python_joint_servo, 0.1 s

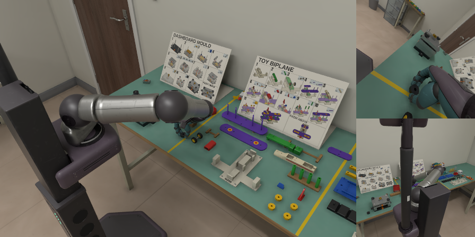R joints 62 80 52 91 -26 50 -103, 468 -81 16, 0 5 -100, -1 100 5, 20, tips 15 28 124, 24 62 125, 6 65 125, -10 40 61, -21 40 55. Torso joints 752. Base. Camera -232 -829 941, 52 58 -63, 69 -72 -8
arm.servo_j([1.080, 1.393, 0.913, 1.580, -0.456, 0.873, -1.798])
arm.gripper.move(0.020)
arm.move_thumb(0.015, 0.028, 0.124)
arm.move_index(0.024, 0.062, 0.125)
arm.move_middle(0.006, 0.065, 0.125)
arm.move_ring(-0.010, 0.040, 0.061)
arm.move_little(-0.021, 0.040, 0.055)
torso.move(0.752)
base.move(0.000, 0.000, 0.000)

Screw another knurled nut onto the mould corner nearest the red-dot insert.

arm.servo_j([1.095, 1.343, 0.940, 1.608, -0.436, 0.896, -1.779])
arm.gripper.move(0.006)
arm.move_thumb(0.017, 0.044, 0.120)
arm.move_index(0.022, 0.053, 0.122)
arm.move_middle(0.006, 0.056, 0.122)
arm.move_ring(-0.010, 0.041, 0.058)
arm.move_little(-0.021, 0.040, 0.053)
